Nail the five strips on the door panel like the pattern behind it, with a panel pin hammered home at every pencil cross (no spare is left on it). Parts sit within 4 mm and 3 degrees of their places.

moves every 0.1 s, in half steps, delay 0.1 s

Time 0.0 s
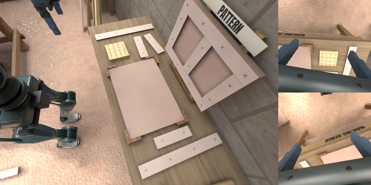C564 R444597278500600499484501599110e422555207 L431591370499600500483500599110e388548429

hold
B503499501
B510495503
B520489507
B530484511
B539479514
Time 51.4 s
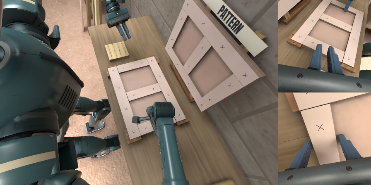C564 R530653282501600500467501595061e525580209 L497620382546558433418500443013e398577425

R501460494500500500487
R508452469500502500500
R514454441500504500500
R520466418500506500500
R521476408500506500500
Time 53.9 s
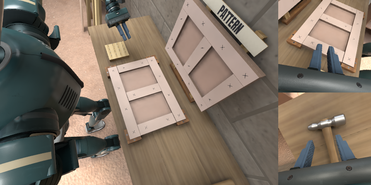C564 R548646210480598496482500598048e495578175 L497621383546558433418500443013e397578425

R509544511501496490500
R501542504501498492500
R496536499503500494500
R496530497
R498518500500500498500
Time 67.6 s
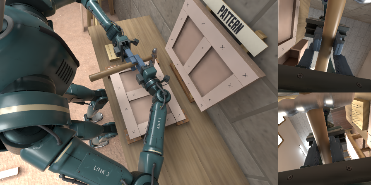C564 R508614349454500589496600498022e511606229 L506616338546501411502400500040e433599442

L484500528
L473502551503502496473
L464504570505504491500
L459508579515508480500e436450523
L461516579527514463500e443452518
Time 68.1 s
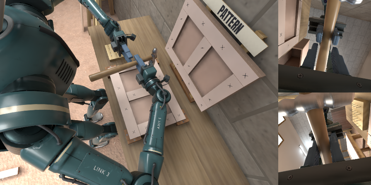C564 R508614349454500589496600498022e511606229 L499617350545502411497400496021e420590447

L465522576537518453500
L465526576540520447500
L465526576540522447500
L465526576539522449500
L467528576542520447500
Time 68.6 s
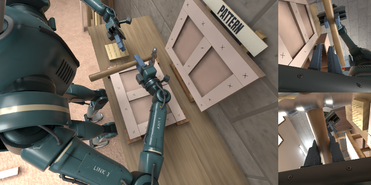C564 R508614349454500589496600498022e511606229 L489622371532516407452418469013e407584449

L467526576539520449500
L467526578539520449500
L469526576539520449500
L471526575539520449500
L472524573537520453500
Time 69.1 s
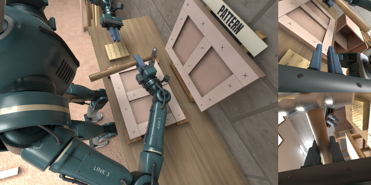C564 R508614349454500589496600498022e511606229 L480630391528536411416465459013e395581448

L475520563530516460500
L481514548523512469500
L490508529515508482500
L496504512507504493500
hold
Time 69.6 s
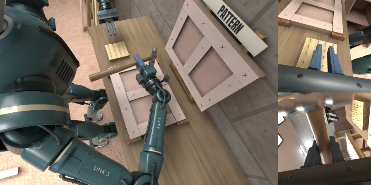C564 R508614349454500589496600498022e511606229 L475634405529547417406499466013e389580447

L500500498500500500500
hold
R505504509 L503502508
R513512526500504498500 L509504525
R523520550500508498500 L516514543
R533528567500510498500 L520524555
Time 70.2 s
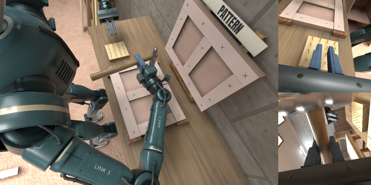C564 R511617355457500590497600498022e512608234 L477635410529547417406499466013e392581447

R538534574502512498500 L520538555502500500500e539508508
R540534576502514500500 L516554545e544508506
R533528565500512500500 L510556530
R525522552500508498500 L506548517
R516514532500506498500 L503530508
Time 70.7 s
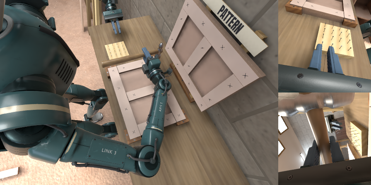C564 R520625373465500594497600499022e514615251 L480648420529548417406499466013e402584449

L502512502
hold
hold
R500498500
L501502490498500500500
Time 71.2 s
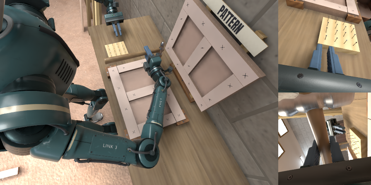C564 R520626375466500594497600499022e514615253 L481649420529548417406499466013e403584449

L508506475496500497500
L513510462494500497500
L514510460494500499500
L513508465496500499500
L510506475
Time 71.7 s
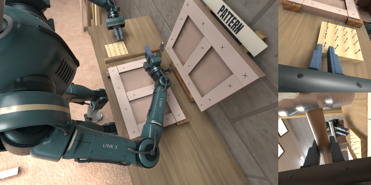C564 R520626375466500594497600499022e514615253 L484652412530544415406499466013e405586448

L504504484
L501502494
hold
L500500500500500500487
hold
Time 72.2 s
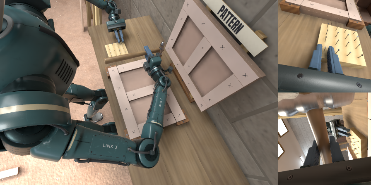C564 R520626375466500594497600499022e514615253 L484652410530544415406499466005e406587448

hold
hold
hold
hold
L498478500500500500507
L503458496
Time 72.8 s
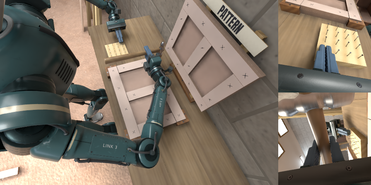C564 R520626375466500594497600499022e514615253 L484649410530544416406499466002e405586448

L516452484
L533458464498500500500
L554474443
L569490429498500498507e563506499
L575498424498500498500e577508495
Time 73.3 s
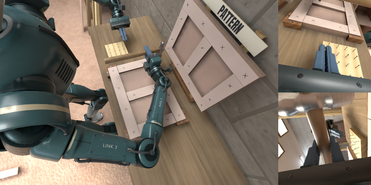C564 R520626375466500594497600499022e514615253 L496642399530543415406499467003e412586449

L575498426e576510490
L571500423498498500500e579516485
L565502422e573512482
L551508426498500500500
L534514434
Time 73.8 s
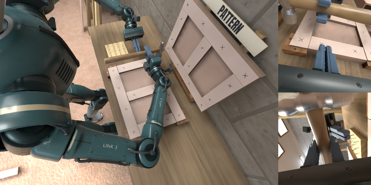C564 R520626375466500594497600499022e514615253 L514643378530542414406499467003e432589444

L518524458
L507528479
L503524492
L500516498
hold
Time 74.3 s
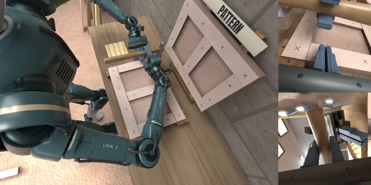C564 R520626375466500594497600499022e514615253 L517648372530541414406499467003e437593442

L498510502
L498510502502500500500
hold
L498510502
L498512500
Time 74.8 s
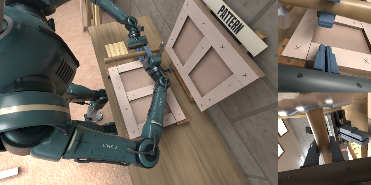C564 R520626375466500594497600499022e514615253 L517649372531541414406500466003e437593442

L498512500502500500507
L498512500
L498506500500500500507
hold
hold
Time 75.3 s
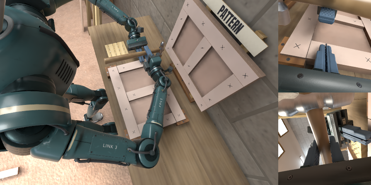C564 R520626375466500594497600499022e514615253 L517650372531541414406500466001e437594442

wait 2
R463450493510496483500 L498504500504500503490
R425404485521490469500 L500504500508500503500
R406380481525488463500
R414418480518490472500
R436576483479504507500
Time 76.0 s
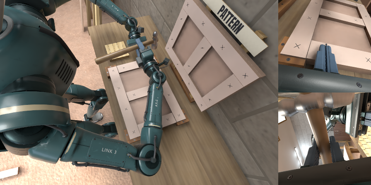C564 R505607372460495591517598513022e515611246 L517650372530544415406500466001e437593442

R462702487450518537500
R493554495488504510500e493510495
R515346506539484469500e519470511
R506454501508494487500
R485654492464514527500
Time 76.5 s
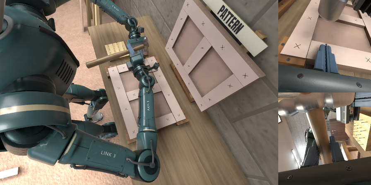C564 R500610370460498592517598510022e515610245 L517650372530544415406500466001e437593442

R497548494493506509500
R514352504538486471500
R506458501508496489500
R485656492462514529500
R497546494492504511500
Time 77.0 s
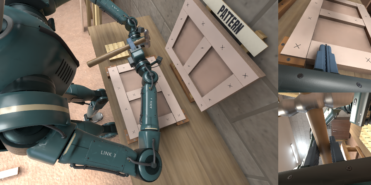C564 R499623369463505593511599499022e512614244 L517650372530544415406500466001e437593442

R516348504539486469500
R504462501508496489500
R485654492462514527500
R497550494490504511500e491512493
R516348504538486471500e517472508
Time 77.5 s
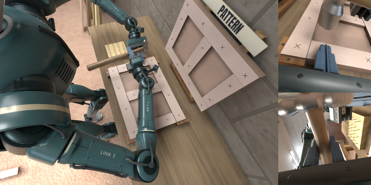C564 R498632368465508593504600493023e511615243 L517650372530544415406500466001e437593442

R506450503510496487500
R485650494463516531500
R488582486479516537500
R509406491516504514500
R563412515
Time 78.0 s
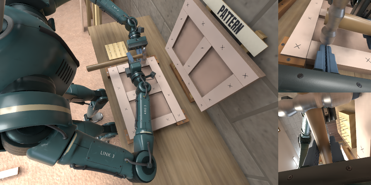C564 R499625368468503595498600497023e511614241 L517650372530544415406500466001e437593442

R616514536502498500500
R625562542495500503500
R573538524
R521512509498502500500
hold
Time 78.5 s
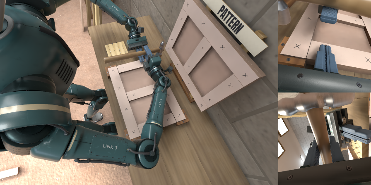C564 R521626375466499594497600499022e514615253 L517650372530544415406500466001e437593442

hold
hold
R500498500
R500500500
R500500500500500498500
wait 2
R463456489510494485500
R425412475522490471500
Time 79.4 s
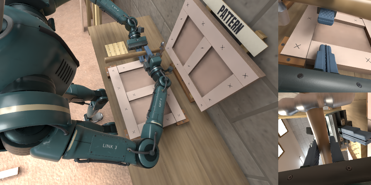C564 R518623374465499594501600501022e514615251 L517650372530544415406500466001e437593442

R409390471525488465500
R413424472518490472500
R436576483481504507500
R461704490450518539500
R488590488475514535500e486514482
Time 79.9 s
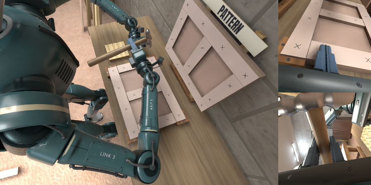C564 R499623368463504593509600500022e511616242 L517650372530544415406500466001e437593442

R514404490517502508500e504482482
R565404513519498497500
R612508540504498501500
R622560549495500503500
R574540531496502501500
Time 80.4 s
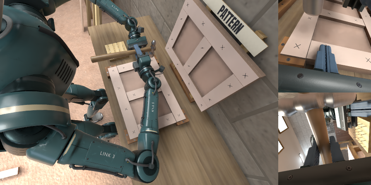C564 R515623372465499594498600500022e514615251 L517650372530544415406500466001e437593442

hold
hold
hold
L500500500500500500500
hold
hold
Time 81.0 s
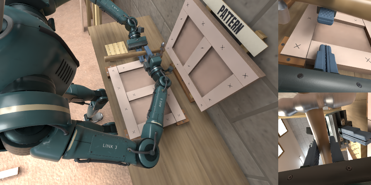C564 R521626375466500594498600499022e514615253 L517650372530544415406500466001e437593442

R500498500
L500500500500500500512
hold
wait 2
L500500502
L494496515502500500500
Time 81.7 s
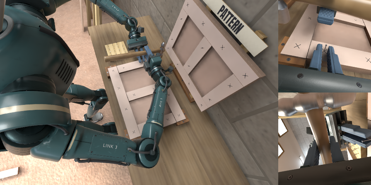C564 R521626375466500594498600499022e514615253 L517650372530544415406500466013e437593442

L486492530
L469478536494504499500
R496498499 L455464532486508496500
R478494495 L441454518480512495500
R453490489 L435448503477516495500
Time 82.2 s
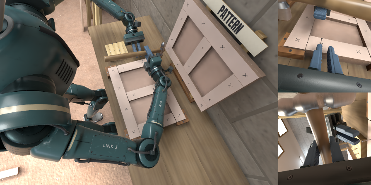C564 R519626374466500594498600499022e514615252 L507643379527536411404499471013e427591446

R427486486 L436448497475516494500
R413484484 L442454496477514495500
R423484485 L454464498480512495500
R441488488 L466474497486508496500
R469492494 L482486499492504497500
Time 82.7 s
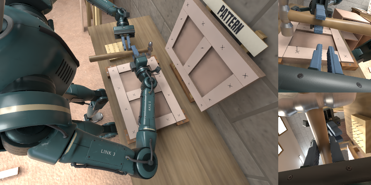C564 R500623371467501594498600499022e512615244 L493632379518518403402499482013e417591447

R488496498
L500500500
hold
R500490500505498497500
R506432499527488478500
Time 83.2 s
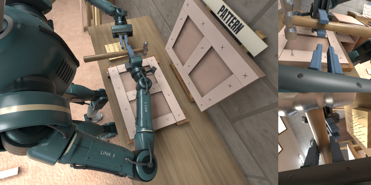C564 R498622370466500594498600500022e512616244 L493631379517516403402500483013e417592447

R510390497546478460500
R495522505509492491500
R474688513461514535500
R488574502486506516500
R516356490537486469500e525466506
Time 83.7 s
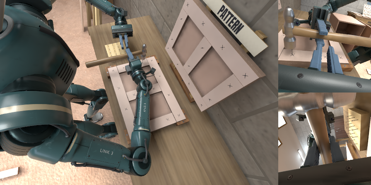C564 R497628371462495592501600506023e507624246 L493632378517516403402500483013e417592447

R509440495512494486500 Le504492501
R479648507464514529500
R492572501486508516500
R518354490537486469500
R508440497512494486500
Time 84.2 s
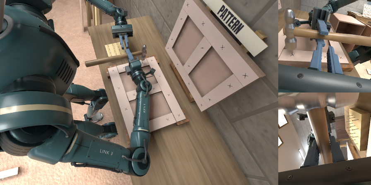C564 R499615371457490590510598516023e510620247 L493631378517516403402500483013e417591447

R477652509464514529500
R490570501488506514500
R518352490537486469500
R510434497512494484500
R481642509464514527500e484524498
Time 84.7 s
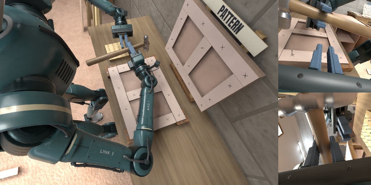C564 R498622371459494591507599509022e510619247 L493631379517516403402500483013e417590447

R479622507465516533500e487518492
R494460501493504505500e521466493
R502424498e529452494
R500464498503498496500e512480498
hold
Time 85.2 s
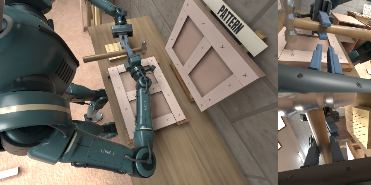C564 R497623372463499593499600501022e511617246 L493632379517516403402500483013e417591447

hold
R496436487519492482500
R491410479530486474500
R497550504493498505500
R506690529456512538500
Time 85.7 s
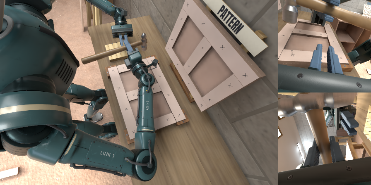C564 R496618370459496591505600507022e511617245 L493631378517516403402500483013e417591447

R501552508490504511500
R493354475535490467500
R497462492505498493500
R503648523464510529500
R501550506491502509500e495510505
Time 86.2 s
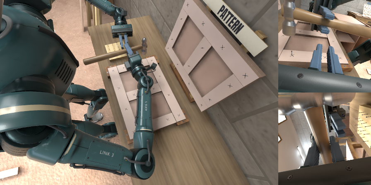C564 R497632372462502593496600497023e509621247 L493632378517516403402500483013e417591447

R493358477537488469500e515470482
R497462492509498491500
R503652523463512531500
R501552506488502510500
R493356477535488469500
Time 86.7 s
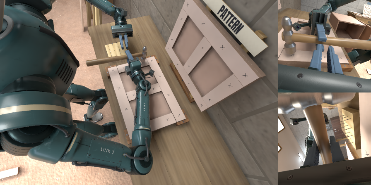C564 R497630372461499592497600500024e509621247 L493632379517516403402500483013e417591447

R497468494507498493500
R503652523463512533500
R501548506490502511500
R493358477535488469500
R497466492507498493500e507488493
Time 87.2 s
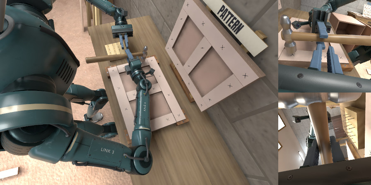C564 R496619370458495591504600508023e510619246 L493631379517516403402500483013e417591447

R503646521466512529500e487526522
R501546506493504509500e491516505
R493360477535490467500e513472482
R497458492507496491500e507486493
R505646525463510531500e488526525
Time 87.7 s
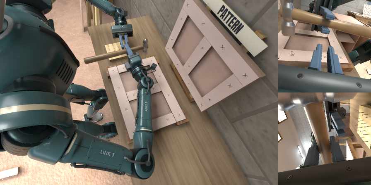C564 R496627371461499592500600501023e511618246 L492631378517516403402500483013e417591447

R505594523470512530500e501506518
R502422502498504498500
R499402492505498495500
R499452496
hold
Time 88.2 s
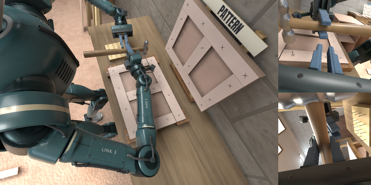C564 R497622372463502593495600496023e514613247 L493631379517516403402500483013e417591447

hold
R485440478520490487500
R475414464529482482500
R494556499489496509500
R517694541453514534500
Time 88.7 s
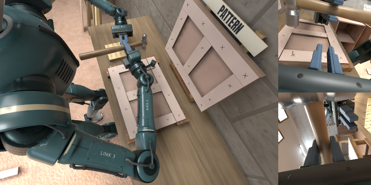C564 R494619370458499591498600500023e513614245 L492631378517516403402500483013e417591447

R505550511491504509500
R483354465538488471500
R495462489507498493500
R515648534462512525500
R505548511491504509500
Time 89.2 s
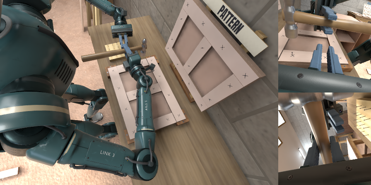C564 R496632373461505592489599490023e511618248 L493632378517516403402500483013e417591447

R483354465538488473500
R494462487507496493500
R516650532462512525500e499518536
R507544511493504509500e497510508
R483352465538488471500
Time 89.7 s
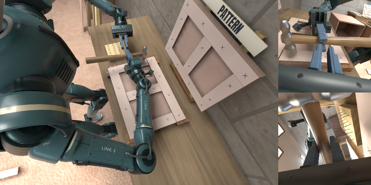C564 R496630372460502592491599494024e511618247 L493632379517516403402499483013e417591447

R493464489505498493500
R513650534462512525500
R507548511490502511500
R485352466538488473500
R494462487507498493500
